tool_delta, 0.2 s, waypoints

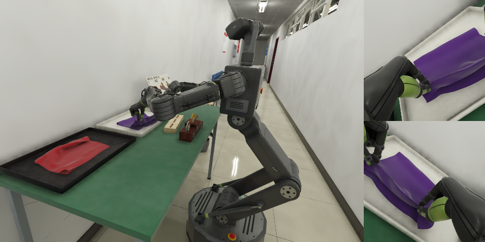R -157 391 1254, -12 98 -12, -98 -10 19, 0, tips 16 38 124, 16 52 126, 6 45 63, -10 43 56, -22 42 51. L -237 390 1104, -1 99 17, 89 9 -46, 0, tips 15 -39 126, 16 -53 126, 6 -45 63, -10 -43 56, -22 -42 51. Base. Camera 1235, 2 33 94, 100 -6 0

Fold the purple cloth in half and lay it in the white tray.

R499499504500500500501t500512496i502487495m500500500r500500500l500500500 L499501503t501484495i502515495m500501500r500500500l500500500 B500500500
